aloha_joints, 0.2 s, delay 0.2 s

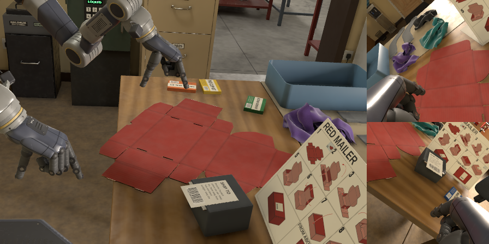R joints 96 10 -32 128 41 -111 -40, 283 -396 150, 0 0 -100, 100 0 0, 72, tips 15 -12 123, 15 105 124, 6 44 74, -10 40 67, -21 39 60. L joints -20 52 -27 81 -4 -101 42, 535 -68 212, 0 0 -100, -100 0 0, 72, tips 15 12 123, 15 -106 124, 6 -44 74, -10 -40 66, -21 -39 60. Torso joints 608. Base. Camera 434 -1099 675, 13 86 -49, 99 -10 9
[-0.355, 0.899, -0.478, 1.420, -0.061, -1.768, 0.733, 0.75, 0.015, 0.012, 0.123, 0.015, -0.106, 0.124, 0.006, -0.044, 0.074, -0.010, -0.040, 0.066, -0.021, -0.039, 0.060, 1.678, 0.172, -0.559, 2.226, 0.716, -1.935, -0.696, 0.75, 0.015, -0.012, 0.123, 0.015, 0.105, 0.124, 0.006, 0.044, 0.074, -0.010, 0.040, 0.067, -0.021, 0.039, 0.060, 0.608, 0.000, 0.000, 0.000]

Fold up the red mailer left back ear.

[-0.255, 0.850, -0.459, 1.410, 0.000, -1.662, 0.596, 0.75, 0.015, 0.012, 0.123, 0.016, -0.106, 0.124, 0.006, -0.044, 0.074, -0.010, -0.041, 0.066, -0.021, -0.039, 0.060, 1.566, 0.078, -0.648, 2.260, 0.521, -1.826, -0.574, 0.75, 0.015, -0.012, 0.123, 0.016, 0.106, 0.124, 0.006, 0.044, 0.074, -0.010, 0.040, 0.067, -0.021, 0.039, 0.061, 0.608, 0.000, 0.000, 0.000]
